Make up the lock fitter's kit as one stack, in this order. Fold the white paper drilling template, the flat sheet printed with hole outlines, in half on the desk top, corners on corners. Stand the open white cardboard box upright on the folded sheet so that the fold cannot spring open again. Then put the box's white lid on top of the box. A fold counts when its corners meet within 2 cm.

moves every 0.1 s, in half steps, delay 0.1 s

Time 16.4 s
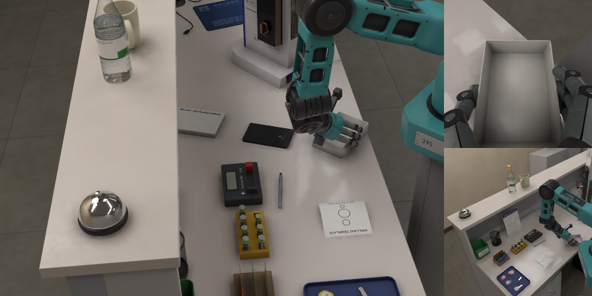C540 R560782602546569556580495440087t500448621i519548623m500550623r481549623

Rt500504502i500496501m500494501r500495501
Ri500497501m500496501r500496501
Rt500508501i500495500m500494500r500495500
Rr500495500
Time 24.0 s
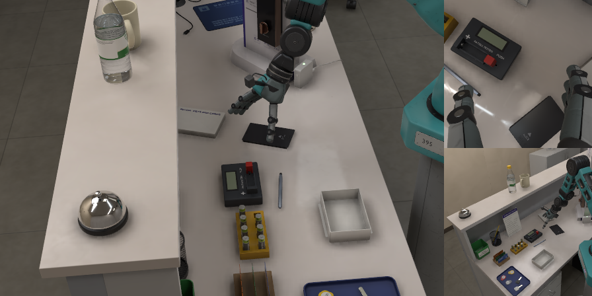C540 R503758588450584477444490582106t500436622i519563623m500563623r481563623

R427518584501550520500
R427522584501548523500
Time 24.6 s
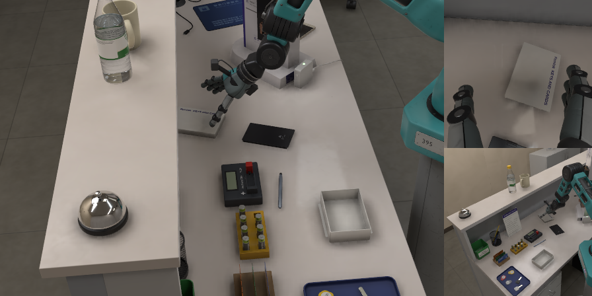C540 R478764617429570511499484599106t500436622i519563623m500563623r481563623

R464518541499524514500
R481510521499512508500
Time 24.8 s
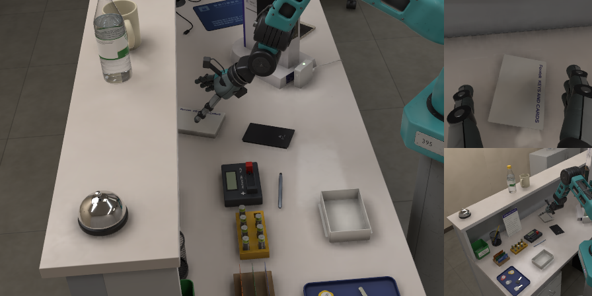C540 R471767624426564520513485598106t500436622i519563623m500563623r481563623

hold
hold
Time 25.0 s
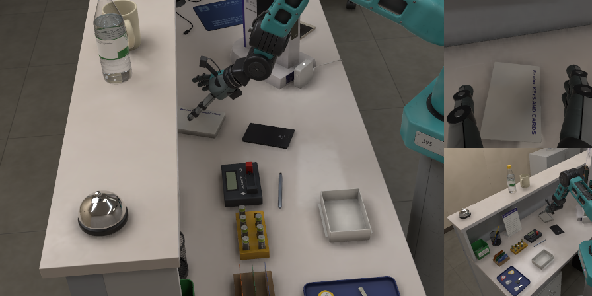C540 R469768627425562523519487597106t500436622i519563623m500563623r481563623

hold
hold
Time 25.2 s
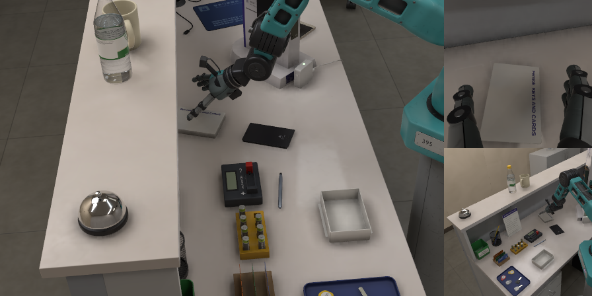C540 R469768627425561523519487597106t500436622i519563623m500563623r481563623

R496524498
R493546501
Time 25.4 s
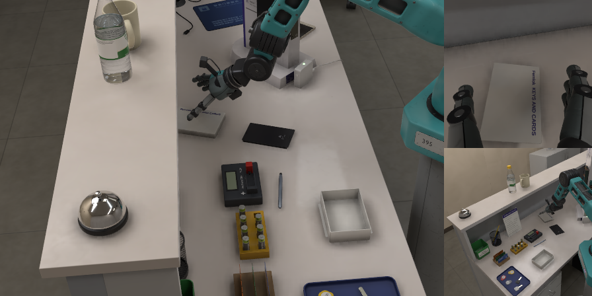C540 R469768627425561523519486597106t500436622i519563623m500563623r481563623

R493552501
R496548501
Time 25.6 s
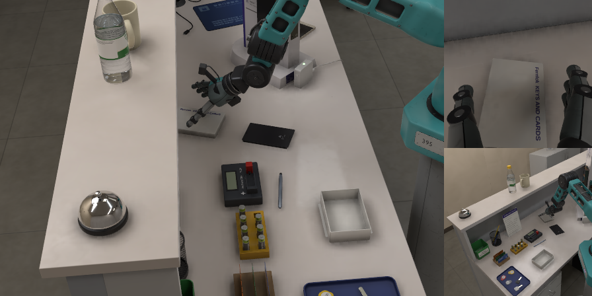C540 R468774627425562523519486597106t500436622i519563623m500563623r481563623

R497542500
R500532500
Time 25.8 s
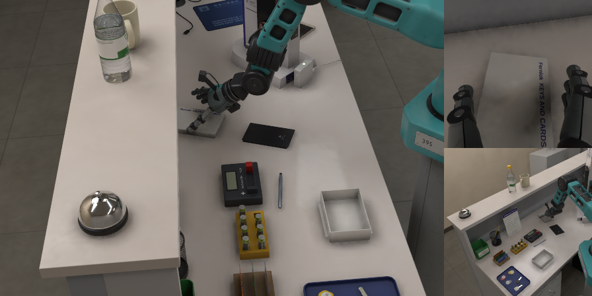C540 R467780627425562523519486597106t500436622i519563623m500563623r481563623

R500518500
hold
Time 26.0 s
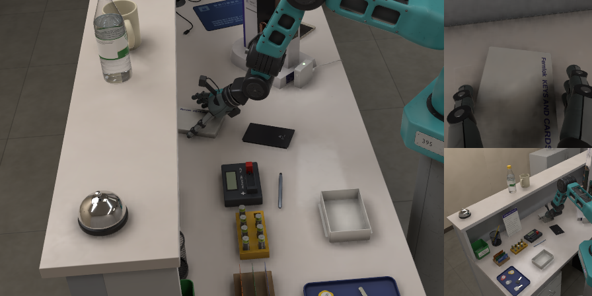C540 R467783627425562523519486597106t500436622i519563623m500563623r481563623

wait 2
Rt500504500i500496500m500496500r500496500
Rt500507500i500493500m500493500r500492500
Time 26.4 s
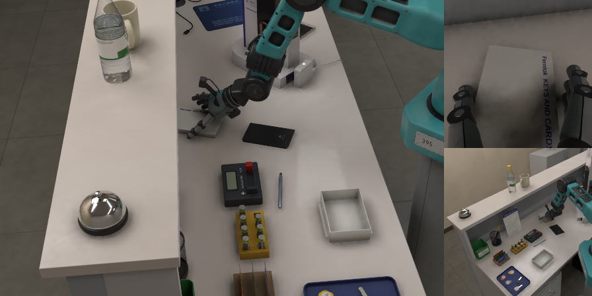C540 R467783627425561523519486597106t500436622i519563623m500563623r481563623

Rt500510500i500490500m500490500r500490500
Rt500510500i500490500m500490500r500490500
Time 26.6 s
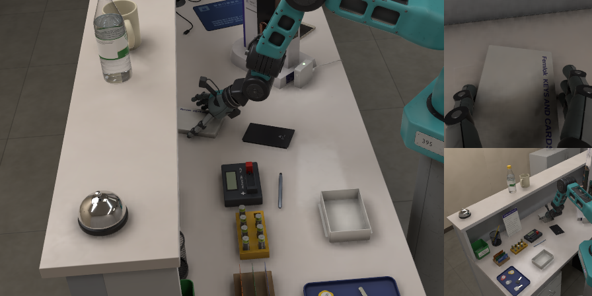C540 R467783627425562523519486597101t500441622i519557624m500557623r481557623

Rt500509500i500491500m500495500r500495500
Rt500499500i500497499m500496500r500501500
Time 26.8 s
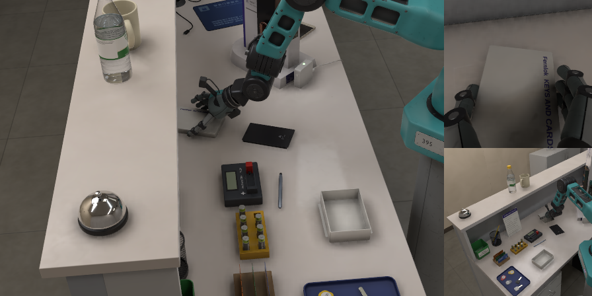C540 R467783627425562523519486597091t500445622i519551624m500551623r481553623

Rt500496500i500501500m500500499r500498501
Rt500500501i500501500m500498500r500495501
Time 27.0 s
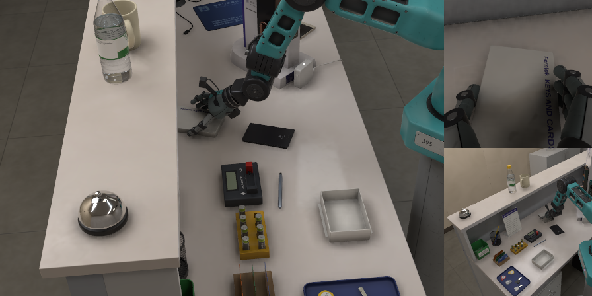C540 R467783627425562523519486597090t500445622i519548623m500550623r481555623

Rt500508501i500497500m500496500r500492501
Rm500496501
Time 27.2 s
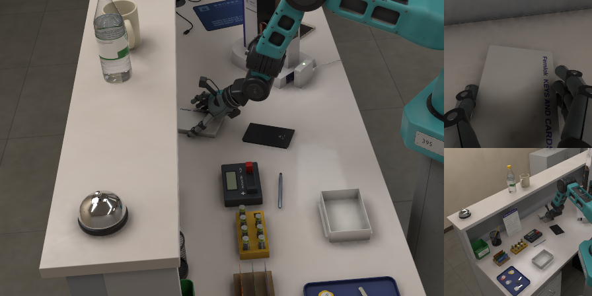C540 R467783627425562523519486597091t500443622i519550624m500549623r481553623

Ri500496500m500496501r500493501
Ri500497500m500497500r500491501
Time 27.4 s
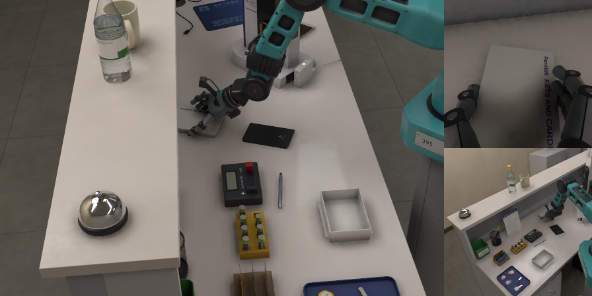C540 R467783627425562523519486597084t500447622i519546623m500546624r481553623

Rt500506501m500497500r500489501
Ri500498500
hold
R503482497
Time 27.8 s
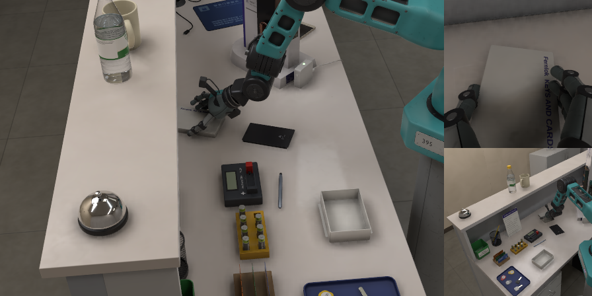C540 R467783627425562523519486597082t500446622i519545623m500544624r481553623

R506450492500498500500
R520430475500488500500
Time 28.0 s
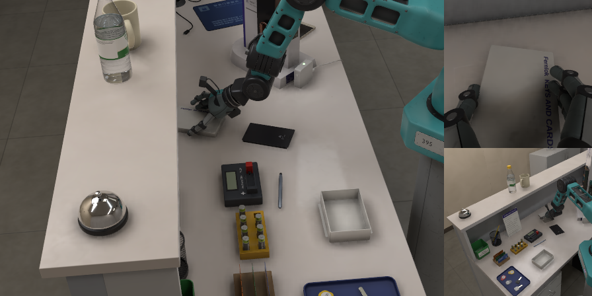C540 R468781627425562523519486597082t500446622i519544623m500543624r481553622

R543426449500474500500
R562434428500464500500
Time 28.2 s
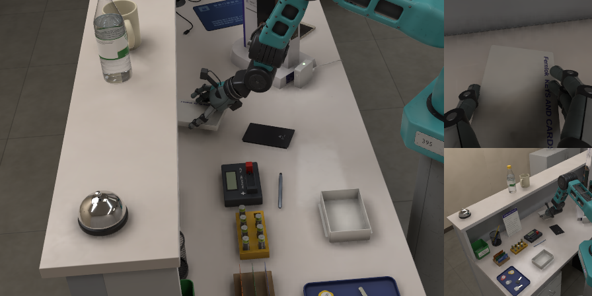C540 R470774624424561520515486598082t500447622i519544623m500543624r481553622

R573450416500458500500
R577464412500454500500
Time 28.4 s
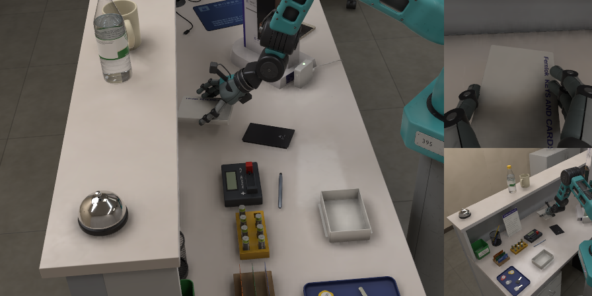C540 R477766616422561510502486599082t500447622i519544623m500543624r481553622

R578472406500450500500
R578480406497448500500
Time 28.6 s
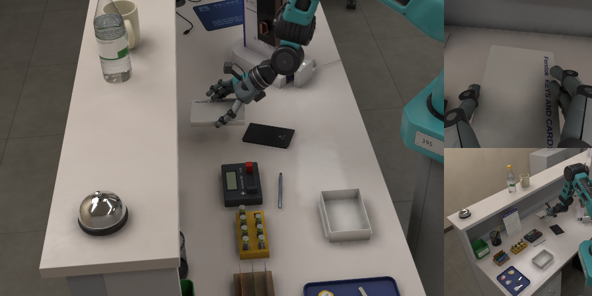C540 R485762606421562497485485598082t500447622i519544623m500543624r481553622

R579486405497446500500
R579490405498444501500
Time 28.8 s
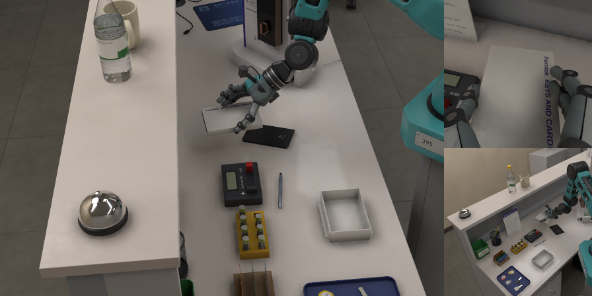C540 R494760596423562482466486593082t500447622i519544623m500543624r481553622

R578494404498442501500
R578498404499440498500
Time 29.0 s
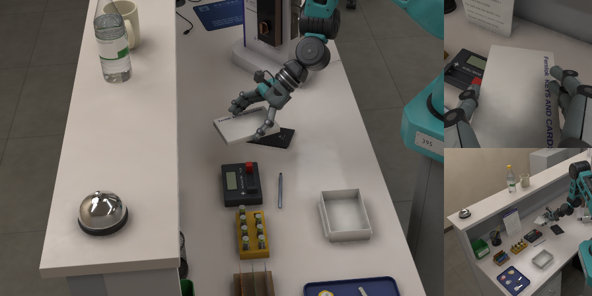C540 R503758585429562467448485584082t500447622i519544623m500543624r481553622

R579502405499440498500
R581504404499440498500
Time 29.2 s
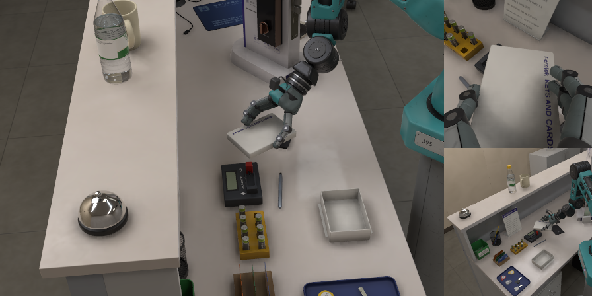C540 R512758574438562452431486571082t500447622i519544623m500543624r481553622

R579508402499442496500
R578510401503442492500
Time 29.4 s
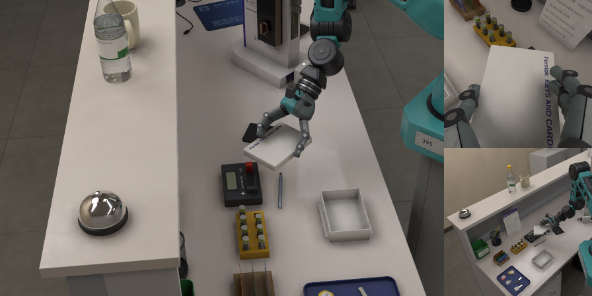C540 R522758564450562440417486554082t500447622i519544623m500543624r481553622

R578510404506442489500
R575512406507444486500
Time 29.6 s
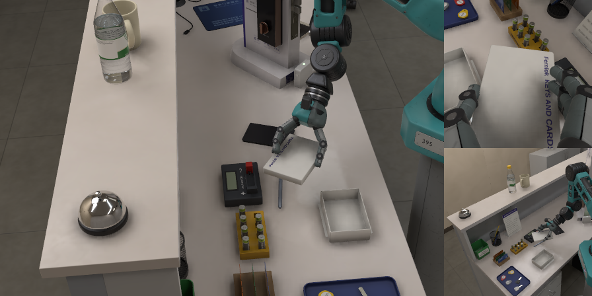C540 R531759553466564431407488534082t500447622i519544623m500543624r481553622

R573514407510446484500
R564512418511454485500
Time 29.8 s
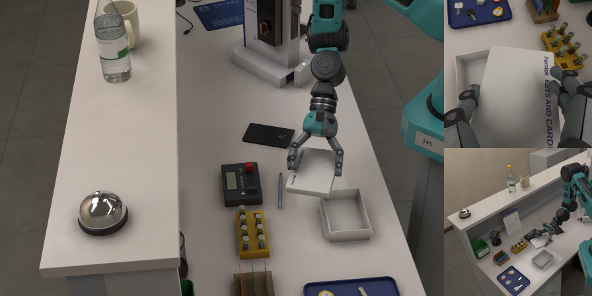C540 R540761542485567428401492513082t500447622i519544623m500543624r481553622

R549508437508466488500
R530506461503478492500
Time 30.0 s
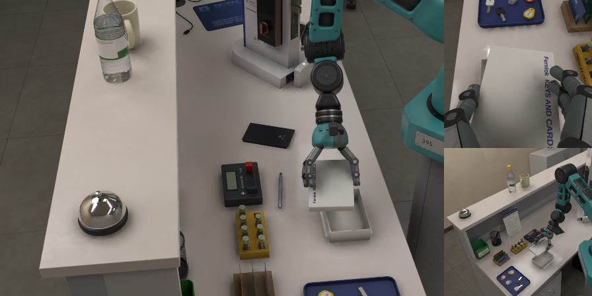C540 R548762533502571430400497494082t500447622i519544623m500543624r481553622

R513502484502490496500
hold
